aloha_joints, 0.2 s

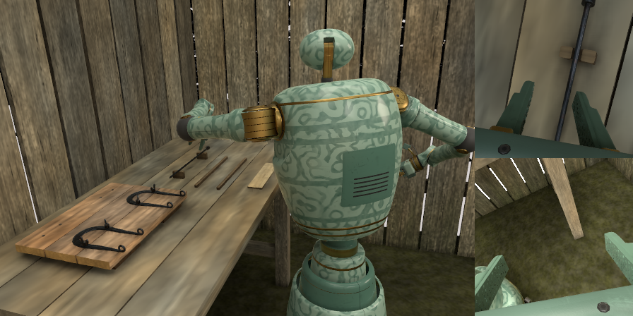R joints -33 55 21 85 -64 65 -114, 338 -476 727, 57 62 -54, 68 -73 -13, 110. L joints 88 35 -76 68 -149 85 -34, 716 294 889, 47 11 -88, -59 -69 -41, 45. Torso joints 250. Base. Camera -999 704 1448, 89 -31 -34, -35 -94 -5
[1.531, 0.612, -1.318, 1.193, -2.593, 1.484, -0.591, 0.41, -0.577, 0.966, 0.363, 1.489, -1.120, 1.140, -1.983, 1.00, 0.250, 0.000, 0.000, 0.000]

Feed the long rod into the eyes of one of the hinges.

[1.533, 0.609, -1.328, 1.190, -2.587, 1.468, -0.579, 0.41, -0.581, 0.966, 0.368, 1.492, -1.120, 1.140, -1.982, 1.00, 0.249, 0.000, 0.000, 0.000]
